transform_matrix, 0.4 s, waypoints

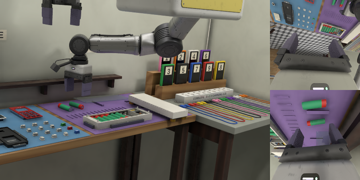R 523 -112 70, 0 -2 -100, 99 11 0, 78. L 420 51 333, 0 0 -100, 0 -100 0, 94. Base. Camera -563 778 405, 65 -73 -22, -73 -68 9
right matrix: -0.109 0.994 0.000 0.523 0.994 0.109 -0.018 -0.112 -0.018 -0.002 -1.000 0.070; gripper: 0.078
left matrix: 1.000 0.000 0.000 0.420 0.000 -1.000 0.000 0.051 0.000 0.000 -1.000 0.333; gripper: 0.094
base: 0.000 0.000 0.000

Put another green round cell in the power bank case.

right matrix: -0.090 0.996 -0.002 0.526 0.996 0.090 0.000 -0.114 0.000 -0.002 -1.000 0.029
left matrix: 1.000 0.001 0.000 0.420 0.001 -1.000 0.000 0.051 0.000 0.000 -1.000 0.333
